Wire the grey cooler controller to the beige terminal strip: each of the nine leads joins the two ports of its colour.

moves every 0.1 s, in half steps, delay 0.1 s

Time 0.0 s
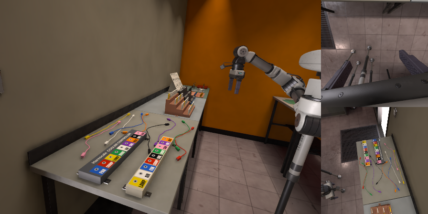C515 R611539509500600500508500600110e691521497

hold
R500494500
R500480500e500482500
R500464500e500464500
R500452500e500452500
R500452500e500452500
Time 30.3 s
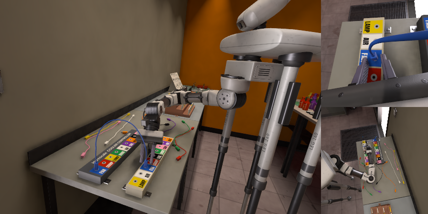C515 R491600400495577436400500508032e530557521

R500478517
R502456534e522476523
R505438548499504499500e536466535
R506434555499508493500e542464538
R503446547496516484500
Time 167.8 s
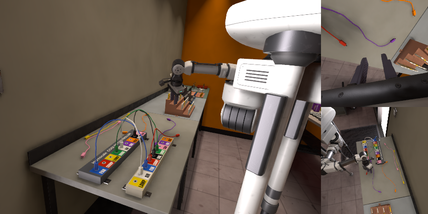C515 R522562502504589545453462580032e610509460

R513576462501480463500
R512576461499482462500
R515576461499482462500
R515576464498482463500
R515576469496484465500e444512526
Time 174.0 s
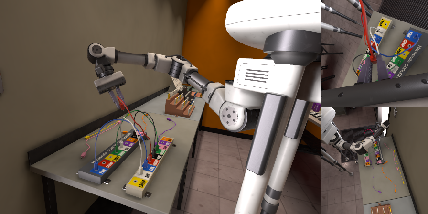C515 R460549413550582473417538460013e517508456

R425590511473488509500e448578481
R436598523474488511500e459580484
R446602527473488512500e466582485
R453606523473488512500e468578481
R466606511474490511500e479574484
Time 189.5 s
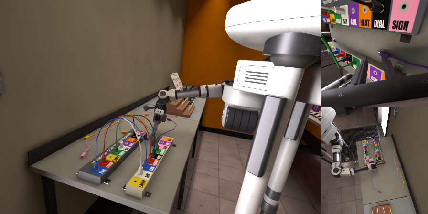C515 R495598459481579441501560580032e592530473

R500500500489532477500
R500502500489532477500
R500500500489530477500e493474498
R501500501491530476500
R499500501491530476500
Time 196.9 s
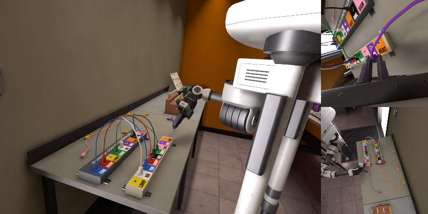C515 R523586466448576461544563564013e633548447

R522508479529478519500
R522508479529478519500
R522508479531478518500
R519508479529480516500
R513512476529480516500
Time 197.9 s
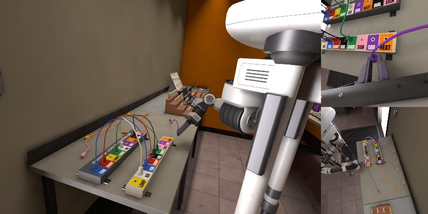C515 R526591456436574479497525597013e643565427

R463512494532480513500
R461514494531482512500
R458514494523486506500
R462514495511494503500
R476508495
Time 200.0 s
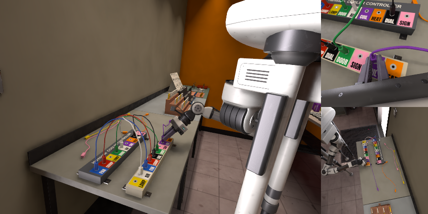C515 R508598452431571487481500598012e633574435

R500532500502498493500
R500536500
R499540501499500490500
R499540501
R499532501
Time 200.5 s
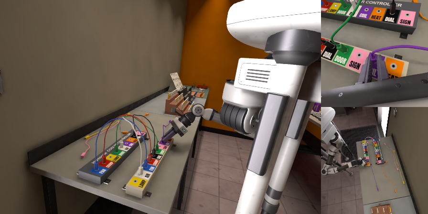C515 R508600452430571487481499598012e634576433

R499520501500500492500
R499508501500500494500
R499502501e498488513
R499498501
hold
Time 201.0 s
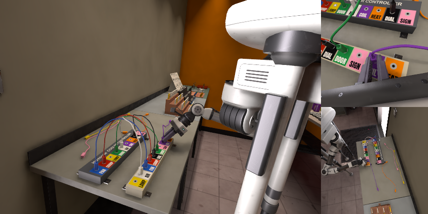C515 R508600452432572487481500598012e634575434

R500498500500500500500
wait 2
R500506500
R500514500500500500510
R500510500500500500500
R499504501500500500520
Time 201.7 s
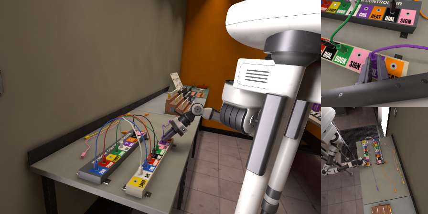C515 R508600452432572487481500598012e634574435

R497498500500500500500
R503492500
R518478502
R538458508
R555438517503498500500
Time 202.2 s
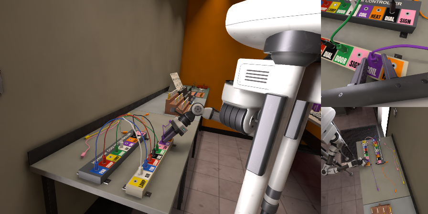C515 R509599452432572487481500598032e634574434

R563432525509496497500
R553446541519494493500e528452489
R537468553530490491500
R520486564537488487500
R509496569538488485500
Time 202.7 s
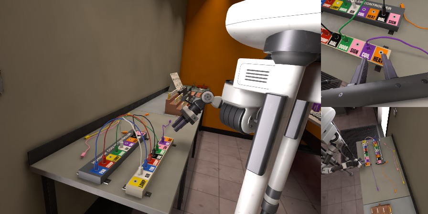C515 R522585460435576493477489597032e641564431

R502504571537486484500
R499506571534486484500
R499508571534486481500e482462539
R499508571534486481500e481460538
R499506571533486479500
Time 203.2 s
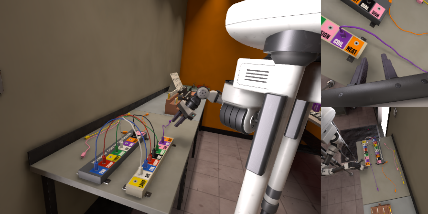C515 R522586478446583511462464585032e637556440

R499506571533486479500
R500506569533486477500
R500506569532486475500
R500504569529484475500
R499504571529484475500
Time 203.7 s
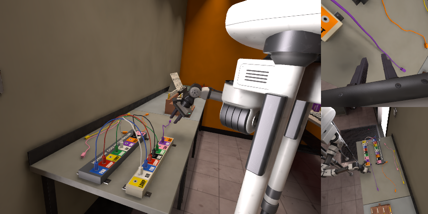C515 R522587496460587529444451567032e631547449

R500506569527484474500e467462532
R500506569527486471500e465456533
R500504569527486471500
R499504568525486471500
R500502569523486469500
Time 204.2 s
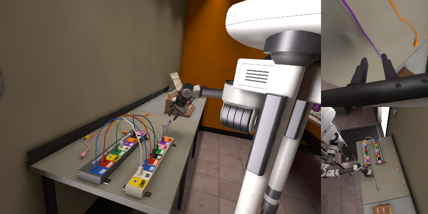C515 R522589513475585546424454546032e623538457

R502504568522486468500
R500504566520486466500
R499502568520486466500
R500504566519486465500
R503508567518488464500
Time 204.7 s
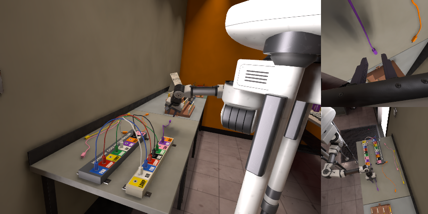C515 R522590531492580559409470528032e611531465

R503514564518488464500
R500524558516490465500
R502538542512492472500e454500519
R502544528507494482500e469510514
R504530513504498490500
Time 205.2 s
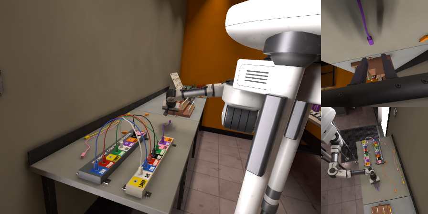C515 R522595546508571570401496516032e598528471

hold
R500500500500500500500
hold
hold
R501518504
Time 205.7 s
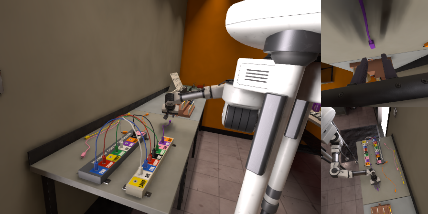C515 R523598547510569571401500514032e596530471

R503534511
R503544514500502500500
R501540513
R501532507
R503524506
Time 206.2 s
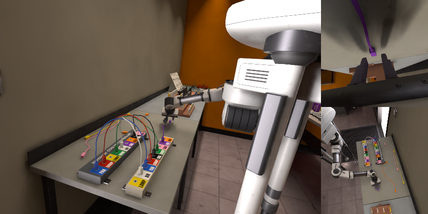C515 R523606550511569571401500515032e594535472

R501516504
R500508503
hold
hold
R500500500500500500468
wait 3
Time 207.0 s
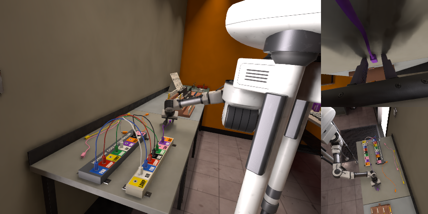C515 R523609551511569571401500515032e594537473

hold
hold
hold
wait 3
R499478499500500500507
R500454497499500499500
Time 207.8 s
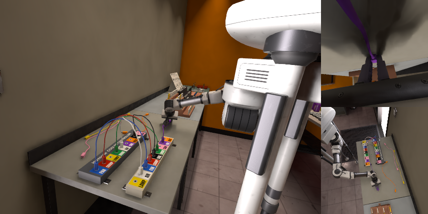C515 R523609551511569571401500515012e594537473

R496428493493498493500
R493414487486496486500e487434498
R486400477479492478500e473418498
R484394471475490474500
R477392464474490473500
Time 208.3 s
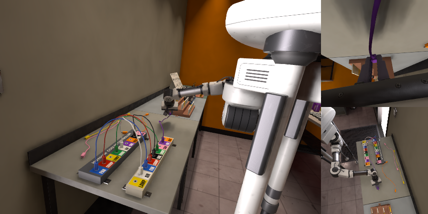C515 R522592548515574566401510512012e592524472

R472396460472490474500
R463406447471488475500
R453420434469488477500e442450495
R442436423469488477500e432458496
R435450415469488477500e428470497
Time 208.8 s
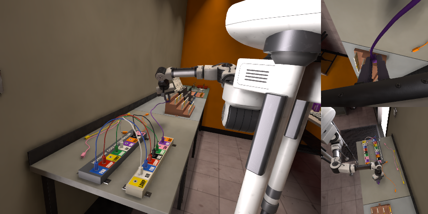C515 R514567536527583549406533497012e581509471

R432466410469486480500e426484499
R431478408468486481500e424492499
R430484407468486481500e421500499
R427488404466486482500e417504497
R427496404468486484500e417512494
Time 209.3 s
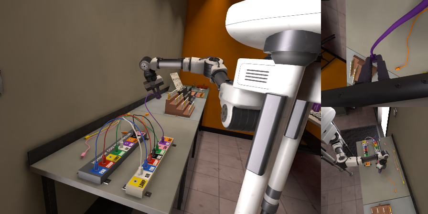C515 R497558514538587530414546476012e562504470

R427500404466486485500e417516491
R427502404465486487500e414512486
R427504404463486488500e413500476
R427508404465488489500e413488464
R427510404466488491500e412486457
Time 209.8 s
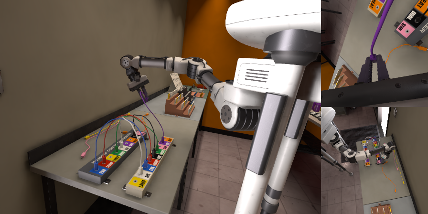C515 R479558489547588509425545452012e540507467

R427516404465486492500e413494456
R427524407463486494500e416504453
R431538411462488495500e417520457
R436552417463488496500e423534460
R450572428462488498500e437556475
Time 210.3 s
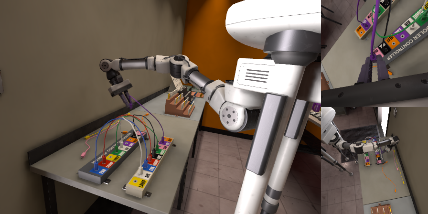C515 R461563466554584488434532432012e518506456

R469590439463488499500e456572492
R494596448463490499500e483570508
R514590451465492501500
R529572458472494502500
R535558464479496501500
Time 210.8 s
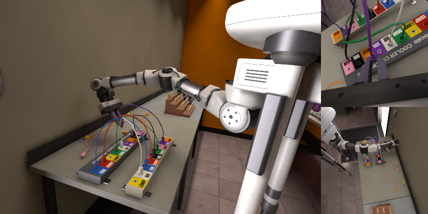C515 R455584450557575468442509419012e509522454

R534544475487496501500e528514523
R527534482
R514516492
R506506497
hold
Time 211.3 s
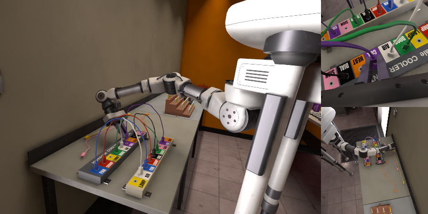C515 R462595444558572462445500417012e515526460

hold
hold
hold
hold
R500506500500500500490
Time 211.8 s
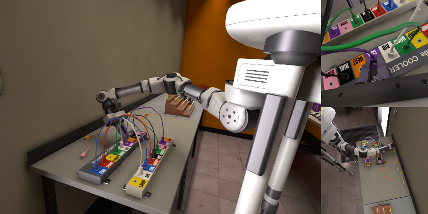C515 R462595444558572462445500417012e515526460

R500512500
R500516500
R500514500
R500512500
R500512500
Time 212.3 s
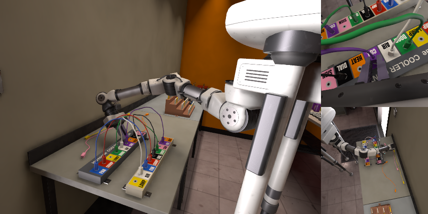C515 R462598444558572461445500417012e515528460

R500514500
R500520500
R500528500501500501500
R500536500504502504500
R500544500e507506504
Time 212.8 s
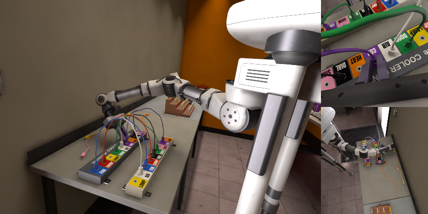C515 R462599444558571461445500417012e514530459

R500548500504502507500
R499542499
R499534499
R499522499501500504500
R499508499500500503500
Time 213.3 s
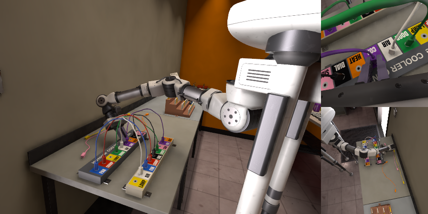C515 R463600444558572461444500417012e514530459

R499500499
R499498499499500501500
R499496499
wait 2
R499506499
R499512499500500500510
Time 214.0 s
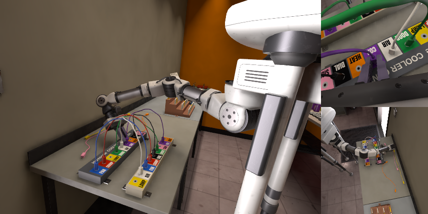C515 R463600444558572462444500417012e515530460

R499508499e497498497
R499502499499500501520
hold
hold
hold
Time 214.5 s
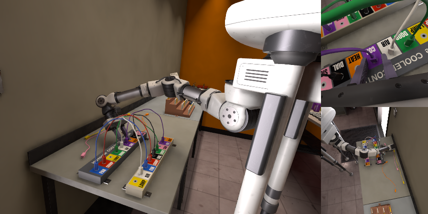C515 R462601444558572461444500417032e514530460

R499496501
R486480511
R470458521
R456436532503500503500
R450426534504502507500e465476470
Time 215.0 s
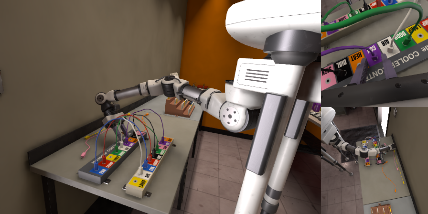C515 R458595446558572461444500417032e511529457

R454424533507504519500e489454483
R466428528509506530500
R478428524513506537500
R487428521515506538500
R493430521515504538500
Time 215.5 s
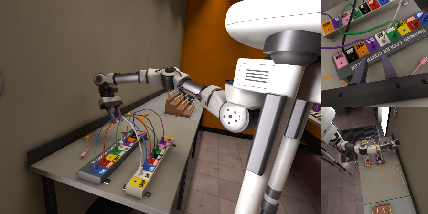C515 R449576454539585466442494419032e517515458

R498432524515504538500e581448530
R506438535513504540500e588472537
R512446547513502540500e593488539
R519462560515502538500e597506540
R523476567515500538500e597514537
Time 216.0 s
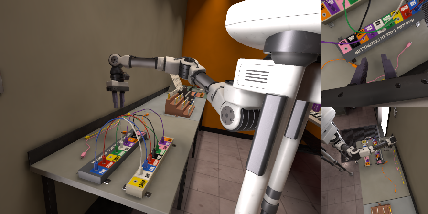C515 R450562461510596475443485419032e534507465

R526494573515500538500e595538539
R524506574515498538526e596544533
R523522570516496537500
R521536563518496536500
R515552550518494536500
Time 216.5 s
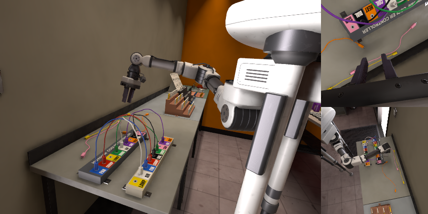C515 R455560478477597488451478416032e558515473

R508564540521492536500e579558510
R502570528522490534500e569560506
R501572518522488532500e562558501
R500574514525486529500
R498574513528482526500
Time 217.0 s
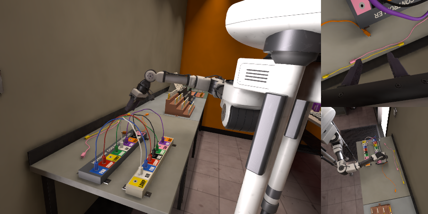C515 R457576487450586501464481409058e577529476

R494574511528480520500
R493574510527478516500e523554495
R490568507521482510500
R491556505514488506500
R493534501507496502500
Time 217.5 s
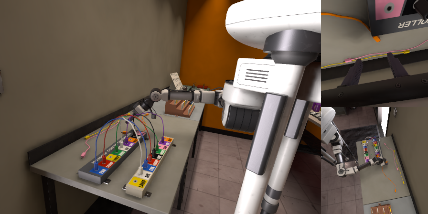C515 R456595490434575509484498401058e584545475

hold
hold
R500500500500500500500
hold
R497510500499500499500
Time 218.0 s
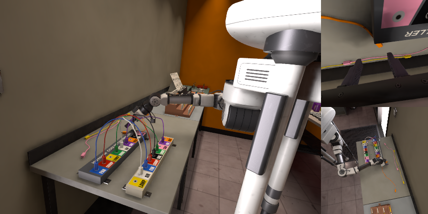C515 R455598490434574510485500401058e584546475

R496526499499502493500
R493540498499504490500
R492542500499504490500
R493536501499502493500
R496528501
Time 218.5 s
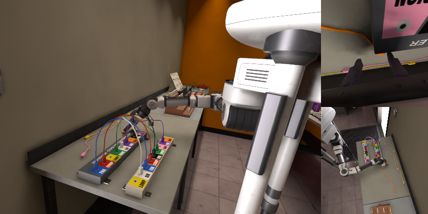C515 R453606490439578511483500401058e580548475

R496520501
hold
R500504500
hold
R500500500500500500460
R500500500500500500460
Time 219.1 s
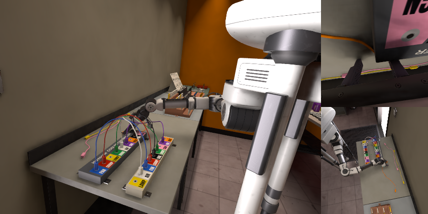C515 R453609490439579511483500402058e578550475

R500500500500500500460
R500500500500500500460
R500500500500500500462
hold
hold
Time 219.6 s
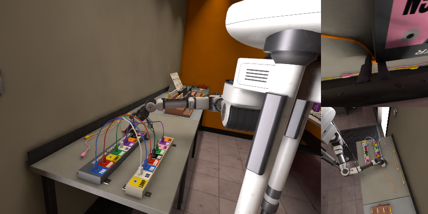C515 R453609490439579511483500402013e578550475

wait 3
R500478500500500500507
R501456499499500499500e499466504
R507442499493502487500
R514442497488502476500
R520446495482504467500
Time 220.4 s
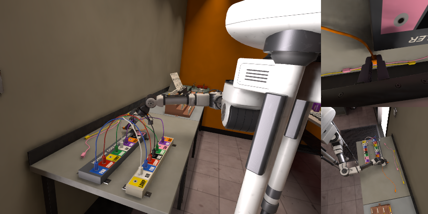C515 R453602490442581510482499402012e578544476

R524454493482506464500
R526456492484508463500
R527458493485508462500
R530456493487510463500e456444495
R534458495489512463500
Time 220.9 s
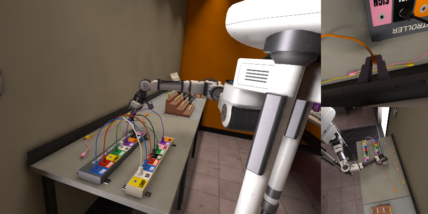C515 R459590489469595500475492403012e568530476

R537460498494516465500
R538464496498522466500
R542470498500528475500
R544476497500534483500e510464493
R548486495493534487500
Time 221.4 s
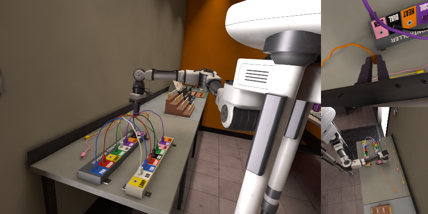C515 R469581488497600498458497410012e560519474

R551496490483530486500
R553508488475524483500
R551514490471518478500
R548522490471514475500e493520504
R544526488471510473500e486522503
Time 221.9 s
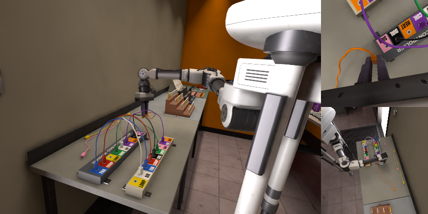C515 R481580486509598483436493423012e564518475

R543530487472508471500e479528504
R541530485472508471500e476530504
R541528480474506470500e477526502
R540522472475506468500
R540518467477504467500e479522501
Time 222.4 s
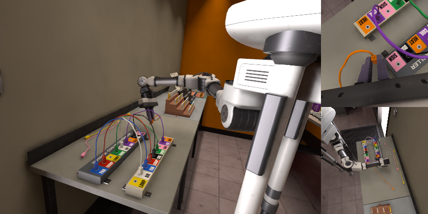C515 R492587482530586459428492431012e560525475

R539516463477502467500e472508499
R539514460478502468500e482504498
R538512458479502473500e487510501
R535514461486502480500
R527512471493500490500
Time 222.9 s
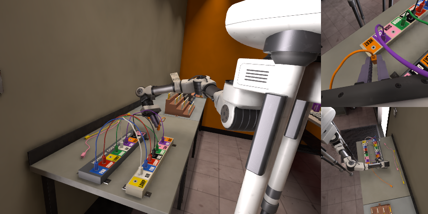C515 R502591473549566443425499434012e555528475

R516508482
hold
hold
R500500500
hold
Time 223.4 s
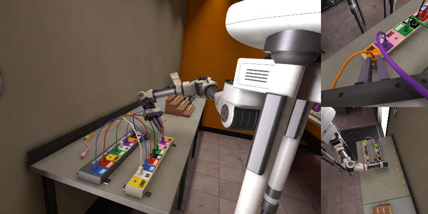C515 R506593469552562441425500434012e558529476

R507504496500500500490
R517512486
R526516478e527498502
R526510475e528492501
R519504479e520492500
